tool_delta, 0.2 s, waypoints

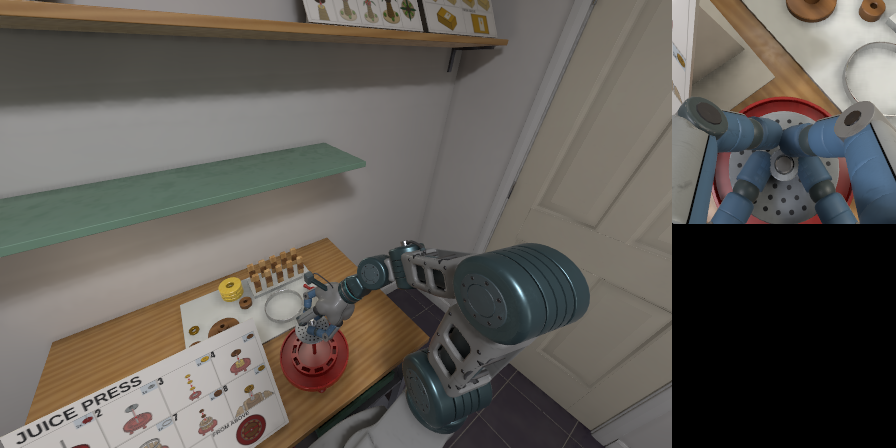R -76 578 400, -64 76 7, 61 45 65, 21, tips 0 -15 151, 8 0 149, 0 25 156, -24 0 156. Base. Camera 782, 0 55 83, 100 0 0

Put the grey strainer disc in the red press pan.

R486514523500500500485t500500500i499500500m500482491r518500492 B500500500
